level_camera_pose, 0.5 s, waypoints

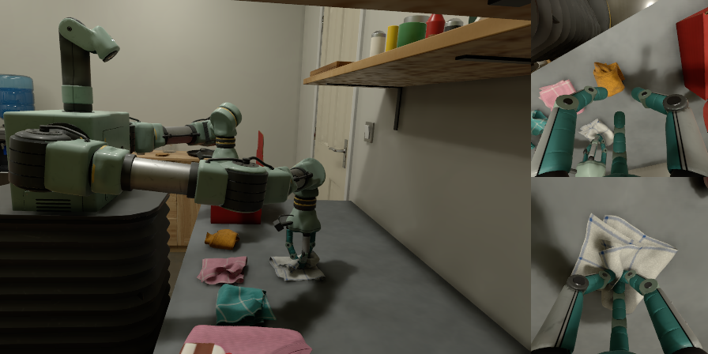R 113 415 925, -1 100 0, -14 0 99, 1, tips 0 -14 147, 5 2 148, -5 2 148. L -117 284 1103, 0 100 0, -17 0 98, 40, tips 0 28 147, 24 -14 147, -24 -14 147. Base. Camera 443, 1 20 98, 100 -4 0
R528604481499600500486500599001t500500500i500500500m500500500 L471571526500600500483500598040t500500500i500500500m500500500 B500500500

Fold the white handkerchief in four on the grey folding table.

R528604479499600500486500599017t500519490i474487481m524487482 L471571526500600500483500599040i501500500
